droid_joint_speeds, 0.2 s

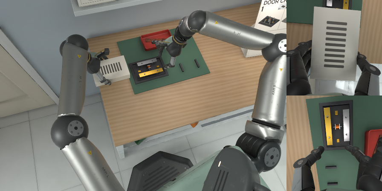R joints 124 41 -120 90 -66 33 154, 597 -218 92, 6 28 -96, 98 -20 0, 54, tips 0 -36 145, 23 102 129, 0 35 147, -23 103 129. L joints 111 9 -118 48 -69 55 125, 673 55 98, -10 -43 -90, -98 21 1, 99, tips 0 59 145, 23 -57 146, 0 -57 146, -23 -57 146. Torso joints 526. Base. Camera 215 187 967, 29 -24 -93, -50 -86 7

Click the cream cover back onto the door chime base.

[-0.15, 0.82, 0.15, -0.02, 0.38, 0.33, -0.44, 0.43, 0.000, -0.022, 0.000, 0.000, 0.000, 0.000, 0.000, 0.017, 0.000, 0.000, 0.000, 0.000, 0.00, 0.00, 0.00, 0.00, 0.00, 0.00, 0.00, 0.33, 0.000, 0.000, 0.000, 0.000, 0.000, 0.000, 0.000, 0.000, 0.000, 0.000, 0.000, 0.000, 0.000, 0.000, 0.000, 0.00]
